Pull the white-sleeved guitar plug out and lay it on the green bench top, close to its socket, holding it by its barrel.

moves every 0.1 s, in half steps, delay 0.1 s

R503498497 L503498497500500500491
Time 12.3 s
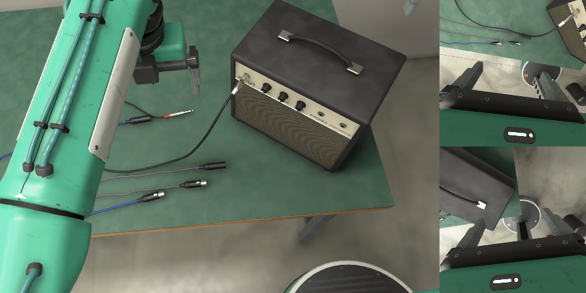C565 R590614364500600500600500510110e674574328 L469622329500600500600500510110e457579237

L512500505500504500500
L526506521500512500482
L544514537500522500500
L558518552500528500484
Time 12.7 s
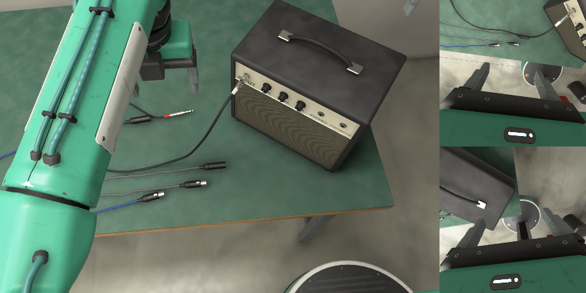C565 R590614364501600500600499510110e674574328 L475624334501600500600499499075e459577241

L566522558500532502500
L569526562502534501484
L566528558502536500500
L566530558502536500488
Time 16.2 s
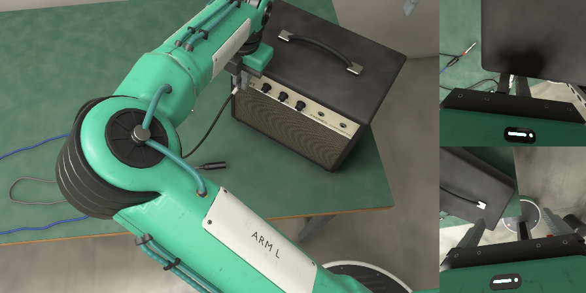C565 R590614364501600500600499510110e674573328 L505664362500600500584500445011e472579280

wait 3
L498498492
L494498485
L488498476
L481498465
L477498458
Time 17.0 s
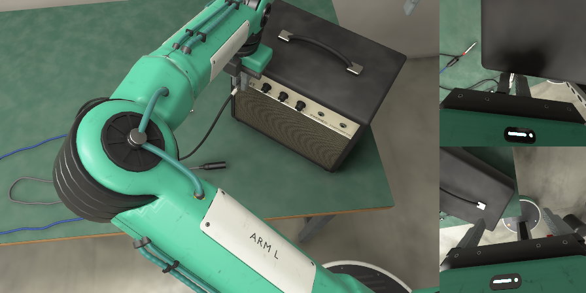C565 R590614365500600500600500510110e674573328 L504664361500600500584500445011e469579277

R501496494 L475498455
L477498458
L481498465
R507502502 L491498480
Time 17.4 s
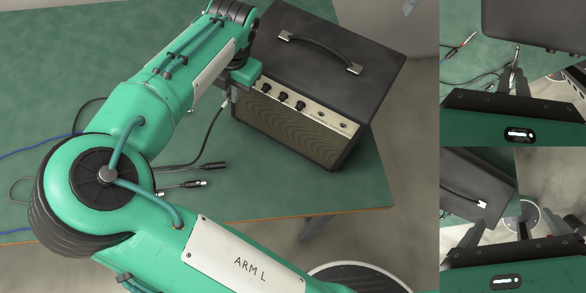C565 R589614364501600500600499510110e674574328 L497664352500600500584500445011e464580269

R504500499
hold
hold
L501496498
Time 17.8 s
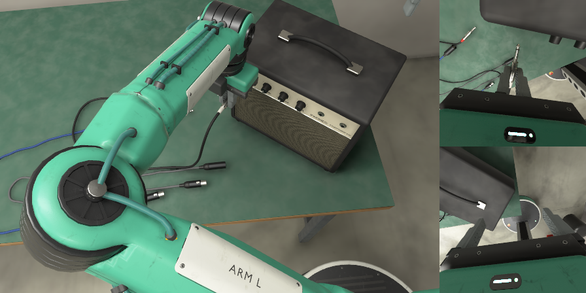C565 R590614364501600500600500510110e674574328 L497665351500600499584500445011e464581268

hold
R503498497
L503494497
hold
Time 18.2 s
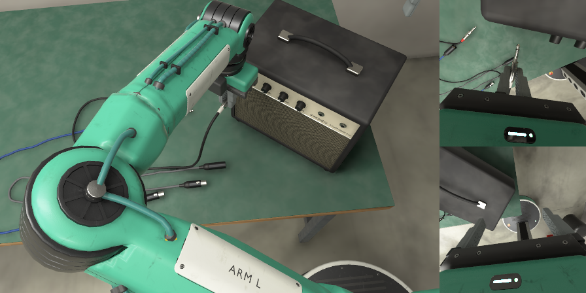C565 R590614364501600500600499510110e674574328 L497664351500600499584500445011e464581268

hold
L501498498
hold
L510504489
L522516472
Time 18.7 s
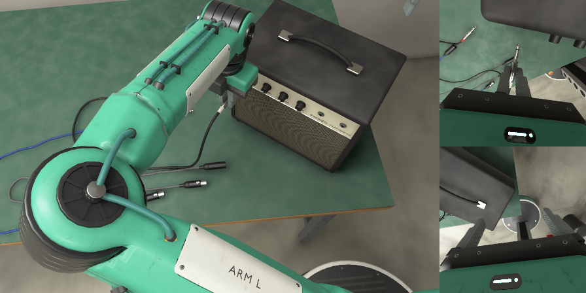C565 R590614364501600500600499510110e674574328 L498665350500600499584499445011e464581268

L533536459
L536562454
L533582459
L525592469
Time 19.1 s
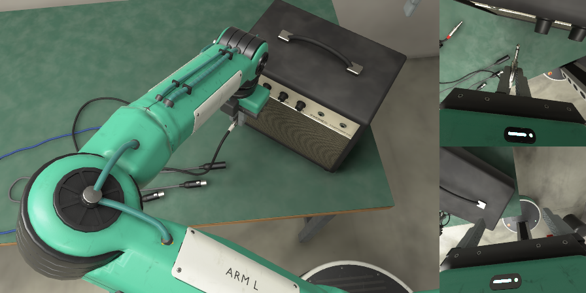C565 R590614364501600500600500510110e674574328 L504676342500600499584500445011e463583268

L518598479
L511600487
L510602489
L506600492
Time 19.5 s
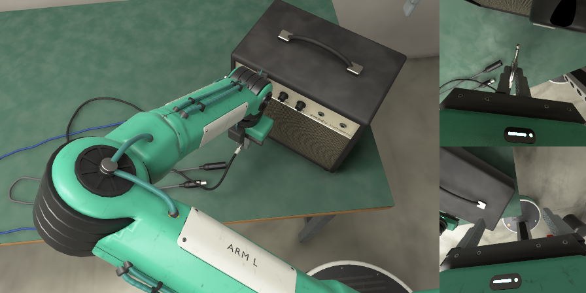C565 R590614364501600500600499510110e674574328 L507701339500600499584499445011e464589276

L503594495
L501582496
L503562497
L502544500
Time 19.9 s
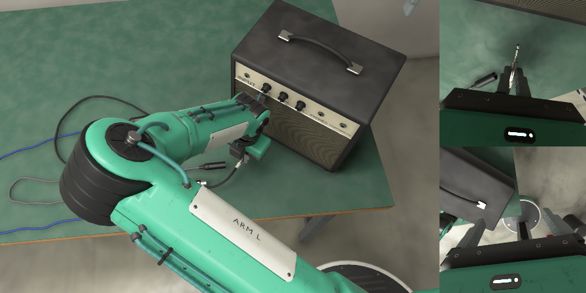C565 R590614364501600500600499510110e674574328 L507717338500600499584499445011e466596285

L502526500
L501514498
L501506498
hold
